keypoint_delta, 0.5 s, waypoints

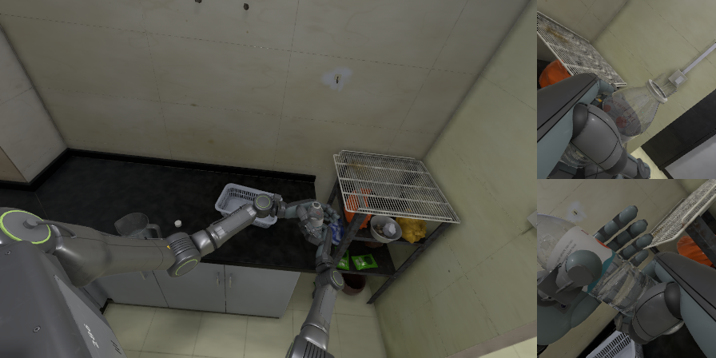R 231 793 617, -65 9 75, 74 -15 66, 7, tips 17 37 146, 25 63 148, 5 61 147, -14 59 145, -33 106 130. L 286 709 545, 73 13 -67, -68 8 -73, 95, tips 18 4 148, 25 -108 149, 5 -108 149, -15 -109 145, -33 -115 126. Camera 1038, 7 68 73, 99 -10 0

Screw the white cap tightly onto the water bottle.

R500499500506501505495503496t503513497i499492497m500501500l500500500 L500500500503499503497500496t500495500i500500500m500500500r500500500l501503501
